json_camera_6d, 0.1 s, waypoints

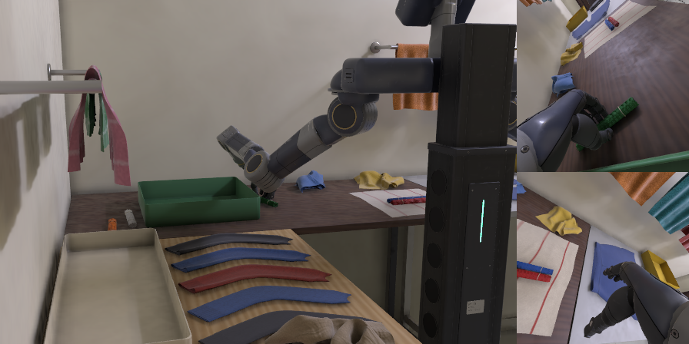R 704 -60 1870, 0 98 19, 7 -19 98, 96, tips 15 -12 123, 21 106 124, 4 106 125, -13 107 122, -28 104 102. L 17 89 1928, 0 98 18, -90 8 -43, 20, tips 16 -28 124, 21 -64 125, 4 -63 125, -13 -60 122, -28 -60 109. Base. Camera 468, 0 -98 -19
{"right": {"position": [0.704, -0.060, 1.870], "rotation": [-0.997, -0.017, 0.069, 0.071, -0.189, 0.979], "gripper": 0.096, "thumb": [0.015, -0.012, 0.123], "index": [0.021, 0.106, 0.124], "middle": [0.004, 0.106, 0.125], "ring": [-0.013, 0.107, 0.122], "little": [-0.028, 0.104, 0.102]}, "left": {"position": [0.017, 0.089, 1.928], "rotation": [0.437, 0.162, -0.885, -0.900, 0.078, -0.429], "gripper": 0.020, "thumb": [0.016, -0.028, 0.124], "index": [0.021, -0.064, 0.125], "middle": [0.004, -0.063, 0.125], "ring": [-0.013, -0.060, 0.122], "little": [-0.028, -0.060, 0.109]}, "base": [0.000, 0.000, 0.000]}

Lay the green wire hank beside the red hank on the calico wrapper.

{"right": {"position": [0.704, -0.060, 1.870], "rotation": [-0.998, -0.014, 0.058, 0.060, -0.188, 0.980], "gripper": 0.096, "thumb": [0.015, -0.012, 0.123], "index": [0.021, 0.106, 0.124], "middle": [0.004, 0.106, 0.125], "ring": [-0.013, 0.107, 0.122], "little": [-0.028, 0.104, 0.102]}, "left": {"position": [0.017, 0.088, 1.928], "rotation": [0.437, 0.160, -0.885, -0.900, 0.079, -0.430], "gripper": 0.006, "thumb": [0.016, -0.048, 0.118], "index": [0.021, -0.051, 0.121], "middle": [0.005, -0.057, 0.123], "ring": [-0.012, -0.058, 0.122], "little": [-0.028, -0.060, 0.109]}, "base": [0.000, 0.000, 0.000]}
